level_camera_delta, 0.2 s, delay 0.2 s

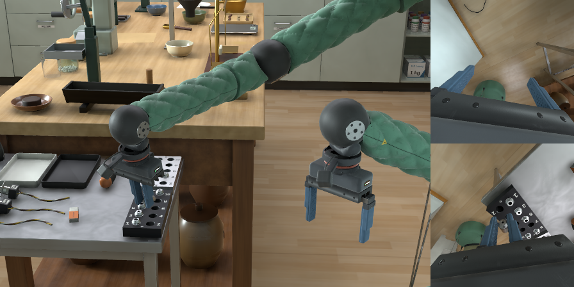R -170 705 1343, 8 98 19, -85 -3 53, 20. L 229 622 1081, 0 100 0, -73 0 69, 110. Camera 797, 0 39 92, 100 1 0

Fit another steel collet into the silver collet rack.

R499496534490518523480 L500500500500500500500
